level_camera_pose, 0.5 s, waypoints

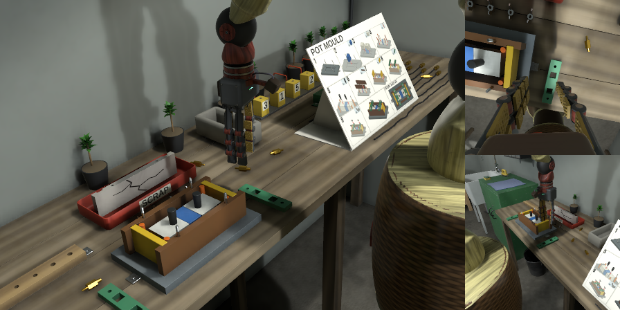R -14 551 1015, -1 100 -1, 46 1 89, 50. Camera 693, -3 49 87, 100 7 0
R496638504499600499546501589050

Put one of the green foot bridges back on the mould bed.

R500651511500600500565500576050
